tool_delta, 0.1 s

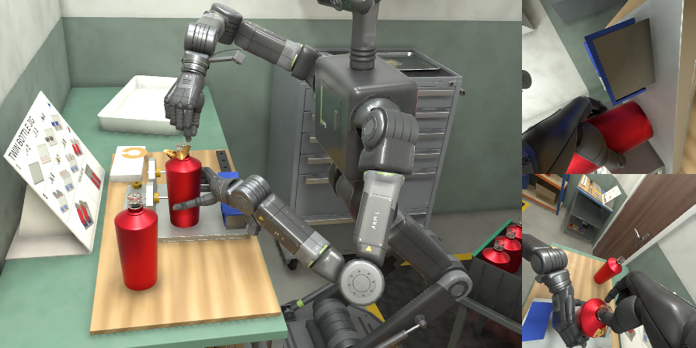R -141 489 1129, 0 100 0, -28 0 -96, 6, tips 15 32 124, 16 62 126, 6 44 74, -10 40 66, -22 39 60. L -166 666 1135, -94 33 5, -6 -2 -100, 69, tips 15 -1 125, 21 -86 126, 4 -86 126, -12 -86 122, -28 -100 104. Base. Camera 762, 2 46 89, 100 -5 0

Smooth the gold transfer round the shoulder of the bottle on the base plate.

R500500500500500500499t500500501i500501500m500500500r500500500l500500500 L500500501500500500485t500448492i499531495m500516498r500509500l499503502 B500500500
